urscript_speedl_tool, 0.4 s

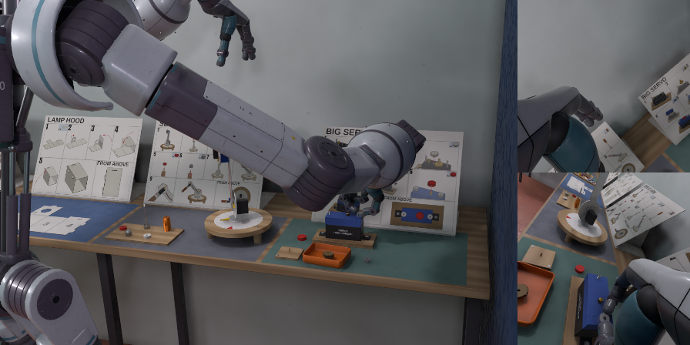R 253 624 1512, 0 100 -2, -74 1 68, 2, tips 23 41 132, 27 73 134, 9 54 85. L -73 192 1644, 0 100 0, -52 0 -85, 119, tips 21 14 152, 30 -130 154, 6 -130 154. Base. Camera 704, -1 31 95, 100 5 0

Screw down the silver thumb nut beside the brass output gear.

speedl(in_tool([-0.001, -0.005, 0.000, 0.00, 0.00, 1.75]), a=5) # right
rq_move(255) # right
set_thumb([0.000, 0.000, 0.000]) # right
set_index([0.000, -0.003, 0.001]) # right
set_middle([0.000, 0.001, 0.003]) # right
speedl(in_tool([0.000, 0.000, 0.000, 0.00, 0.00, 0.00]), a=5) # left
rq_move(0) # left
set_thumb([0.000, 0.000, 0.000]) # left
set_index([0.000, 0.000, 0.000]) # left
set_middle([0.000, 0.000, 0.000]) # left
set_base([0.000, 0.000, 0.000])
